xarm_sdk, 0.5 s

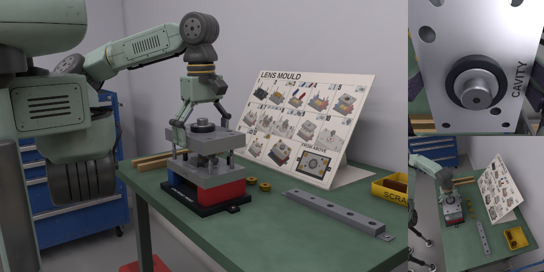R 514 23 988, -1 0 -100, -100 5 1, 110. Base. Camera 76 -605 1188, 56 79 -24, 81 -58 -4
arm.set_servo_cartesian([514.0, 23.3, 987.7, 179.4, -0.1, -93.1])
arm.set_gripper_position(778)
base.move(0.0, 0.0, 0.0)

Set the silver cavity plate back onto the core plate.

arm.set_servo_cartesian([513.5, 23.3, 979.3, 179.5, 0.0, -93.1])
arm.set_gripper_position(709)
base.move(0.0, 0.2, 0.0)
